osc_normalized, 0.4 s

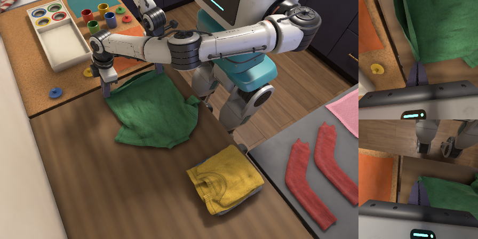R 304 -124 39, 0 -6 -100, 0 100 -6, 3. L 547 -126 39, 21 -7 -98, 2 100 -7, 3. Base. Camera 602 531 808, -27 -44 -86, -85 53 -1

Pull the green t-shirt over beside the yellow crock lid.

[-0.001, -0.003, -0.013, 0.016, -0.002, 0.000, 0.96, 0.000, -0.004, -0.013, -0.015, 0.001, 0.000, 1.00, 0.000, 0.000, 0.000]
